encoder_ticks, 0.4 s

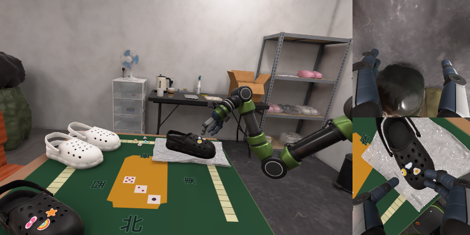R joints 33 32 119 45 -107 127, 576 -446 872, 38 -17 -91, -70 -69 -17, 50, tips 0 -33 137, 12 34 139, -12 34 139. L joints 0 26 45 0 -99 0, 564 221 372, 20 0 -98, -98 0 -20, 126, tips 0 75 145, 12 -74 147, -12 -74 147. Torso joints 336. Camera 777 384 1192, -6 -95 -29, -100 3 8
2428,2415,3405,2560,826,3494,50,0,-33,137,12,34,139,-12,34,139,2048,2339,2559,2048,926,2048,126,0,75,145,12,-74,147,-12,-74,147,336

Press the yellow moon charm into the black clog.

2455,2409,3387,2646,792,3280,59,0,-38,138,12,38,138,-12,37,138,2048,2340,2559,2048,926,2048,126,0,75,145,12,-74,147,-12,-74,147,336
